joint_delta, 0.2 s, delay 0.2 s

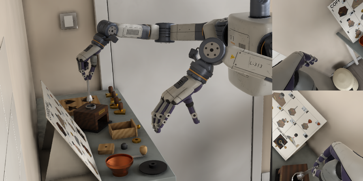R joints 77 58 -66 87 75 -62 11, 662 -334 228, 7 3 -100, 96 28 8, 0, tips 15 38 124, 16 55 125, 6 45 63, -10 43 56, -22 41 51. L joints 72 82 -55 117 75 -76 35, 501 381 271, 0 0 -100, -100 0 0, 96, tips 15 12 123, 21 -106 124, 4 -106 125, -13 -107 122, -28 -104 102. Torso joints 682. Camera 842 1465 747, -20 -93 -31, -97 23 -6

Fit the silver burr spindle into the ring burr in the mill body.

R496503503494508504484500t502514495i503487495m500500500r500499500l501499501 L500500500501500500500500
